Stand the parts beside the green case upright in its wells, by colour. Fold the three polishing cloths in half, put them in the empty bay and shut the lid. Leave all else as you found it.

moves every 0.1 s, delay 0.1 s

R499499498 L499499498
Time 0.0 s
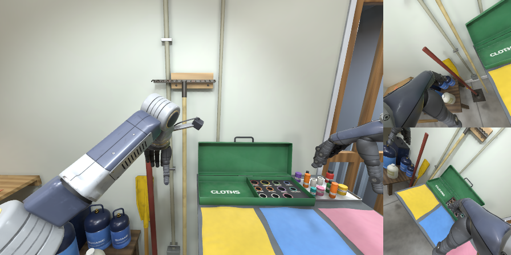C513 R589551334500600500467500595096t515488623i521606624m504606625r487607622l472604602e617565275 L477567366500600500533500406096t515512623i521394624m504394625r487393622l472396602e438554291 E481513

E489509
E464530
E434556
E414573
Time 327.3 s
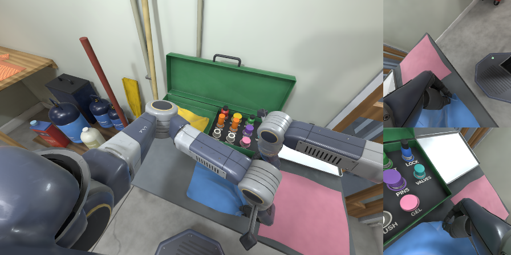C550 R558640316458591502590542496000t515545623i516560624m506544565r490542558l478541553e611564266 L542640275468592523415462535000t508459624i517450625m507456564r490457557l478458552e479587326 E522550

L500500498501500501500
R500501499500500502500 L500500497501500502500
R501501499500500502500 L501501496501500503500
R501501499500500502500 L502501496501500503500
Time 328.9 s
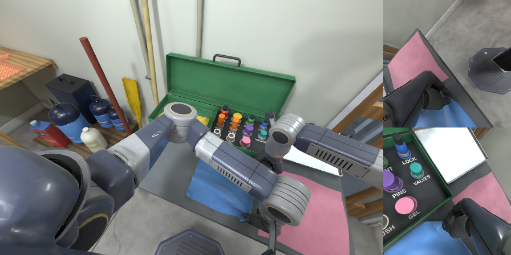C550 R560642316447585502585553496000t515545623i516560624m506544565r490542558l478541553e616567260 L544642271455585528421448533000t508459624i517450625m507456564r490457557l478458552e492585320 E522550

hold
L499500498
hold
hold
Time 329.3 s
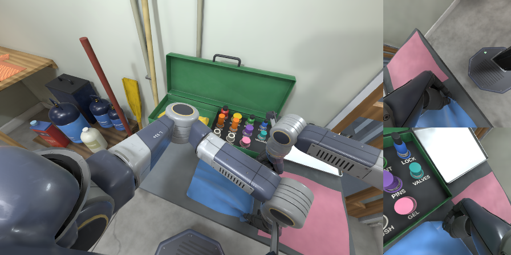C550 R560642316447585502585553496000t515545623i516560624m506544565r490542558l478541553e616568260 L544642270455585528421447532000t508459624i517450625m507456564r490457557l478458552e492585320 E522550

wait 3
Rt500501499i500498500m500500501r500500501 Lt508492498i501507498m500500501r500501501l501501501
Rt501494501i500501501m500501503r500500503l500500502 Lt508500500i500498500m500500504r500502503l501502503
Rt500486501i499505501m500500504r500499504l501498505 Lt508509500i499488500m500500506r500503505l501503504
Rt500484501i499506501m500498506r501497504l500499503 Lt507512500i497481502m500500506r500501506l500501505
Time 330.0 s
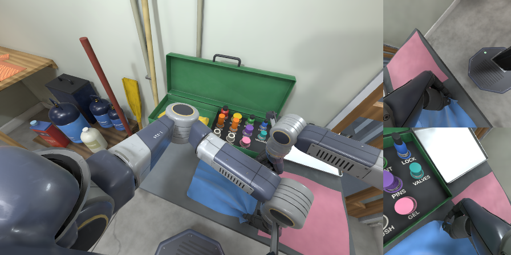C550 R560642316447585502585553496000t515539624i516561625m506544568r490542561l478540555e616568260 L544642270455585528421447532000t511462625i517448626m507456568r490459560l479461555e492585320 E522550

Rm500498505r500498504l500500502 L499499500t505511499i498481500m500500506l500500504
Rm500499504r500499503l500500502 Lt501506500i499493499m500500502r500499503
Lt500502500i500500499m500500502r500500502l500500502
Rm500501502r500501502
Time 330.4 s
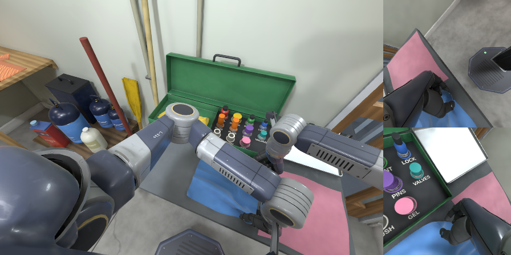C550 R560642316447585502585553496011t515528624i515565625m506542573r490539565l478540558e616568260 L544642270455585528421447532013t516472624i515433625m507456573r490459565l478461559e492585320 E522550

Rl501500501 Li500502500
Li500501500
hold
Rl500499501
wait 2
R501499499t500491500i500509500 L501498498t500508500i500492500
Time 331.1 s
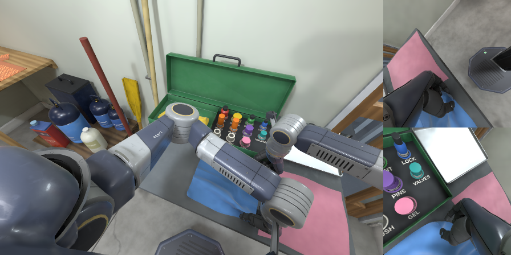C550 R560642316447585502585553496011t515528624i515565625m507543574r490540566l478539560e616568260 L544642271455585528421447532012t515472624i515434625m507456574r490459566l478461559e492585320 E522550

R503497497t500489500i500511500 L504496497t500511500i500489500
R507494495 L509494496e510493496
R510491493 L512491495
R512489492501498499500e507490489 L509486496499498498500
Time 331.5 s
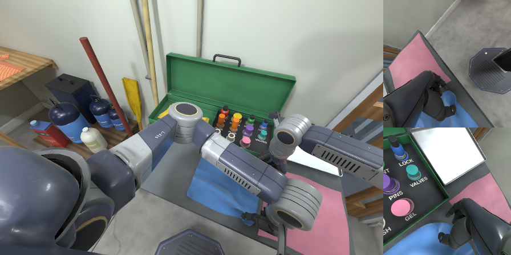C550 R564640314447585502585553496027t515518624i515576625m506543574r490540566l478539560e618566257 L548639269455585528422447532028t515482624i515424626m507456574r490459566l478461559e496582318 E522550

R511487492501496498500i500501500e507487489 L504482501498495495500
R507486493501494497500 L498480505496493493500
R504486495501492496500 L494481508496493492500
R503487496501491495500 L493481508496492492500
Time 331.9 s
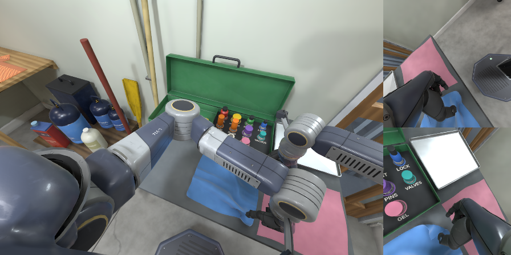C550 R568635311451587499587549505028t515517624i515577625m506543574r490540566l478539560e620562253 L549632271461590520414457527028t515483624i515423626m507456574r490459566l478461559e491582322 E522550

R503486496501491495500 L493481508496492493500
R504486495501492496500 L491484509497492494500
R504486495502492496500 L489488511498491494500
R503486495502491495500 L487491512498490495500
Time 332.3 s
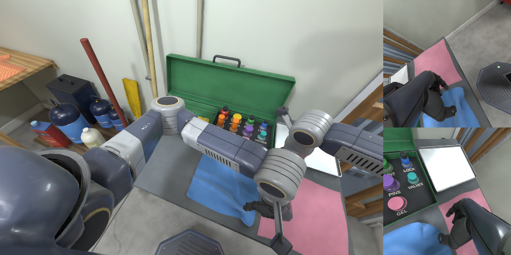C550 R570629309457590495589543518028t515517624i515577625m506543574r490540566l478539560e621557251 L546625275469594511407467517028t515483624i515423626m507456574r490459566l478461559e481583326 E522550

R502487495501491495500 L485493513499489496500
R501489495501492496500e500487496 L484494514499489497500
R500491495502492497500 L485494514499489497500e475502507
R498494495503491497500 L485494514499489496500e473500505
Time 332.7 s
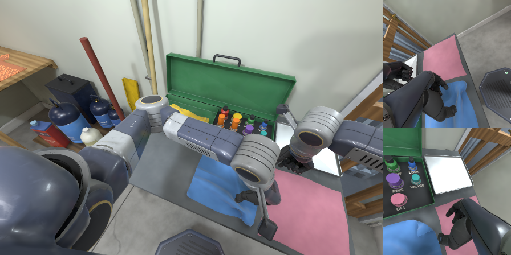C550 R572623307464593492588537530028t515517624i515577625m506543574r490540566l478539560e621550249 L540621281473596504404473502028t515483624i515423626m507456574r490459566l478461559e470583329 E522550

R497496496504491498500 L485494514499489496500e472502503
R496497495503491498500 L484495513498489497500e473505502
R496496495503491497500 L485494513498489497500
R496497496503491497500 L485494514499489497500
